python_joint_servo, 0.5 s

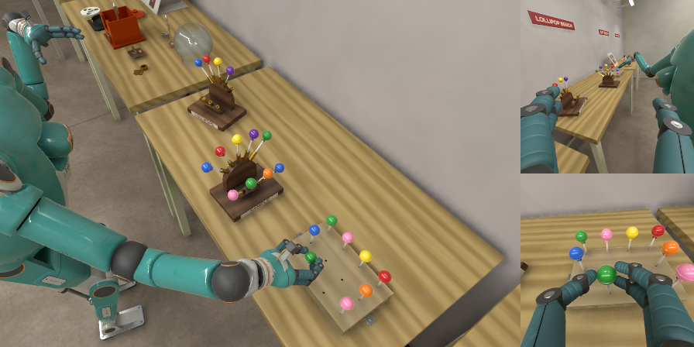R joints 53 31 54 76 35 -83 44, 631 -565 950, 85 11 -52, 13 -99 -1, 23, tips 0 -23 145, 12 18 147, -12 16 147. L joints 17 29 82 130 -47 107 -119, 231 354 1115, 53 -85 -7, -84 -51 -18, 126, tips 0 75 145, 12 -74 147, -12 -74 147. Torso joints 448. Base. Camera 368 -861 1690, 28 59 -76, 90 -43 0
right.servo_j([0.917, 0.549, 0.940, 1.329, 0.616, -1.446, 0.770])
right.gripper.move(0.023)
right.move_thumb(0.000, -0.023, 0.145)
right.move_index(0.012, 0.018, 0.147)
right.move_middle(-0.012, 0.016, 0.147)
left.servo_j([0.305, 0.501, 1.424, 2.266, -0.826, 1.871, -2.082])
left.gripper.move(0.126)
left.move_thumb(0.000, 0.075, 0.145)
left.move_index(0.012, -0.074, 0.147)
left.move_middle(-0.012, -0.074, 0.147)
torso.move(0.448)
base.move(0.000, 0.000, 0.000)

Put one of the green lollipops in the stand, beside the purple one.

right.servo_j([1.060, 0.577, 0.841, 1.433, 0.556, -1.614, 0.977])
right.gripper.move(0.003)
right.move_thumb(0.000, -0.003, 0.139)
right.move_index(0.012, 0.002, 0.142)
right.move_middle(-0.012, 0.003, 0.141)
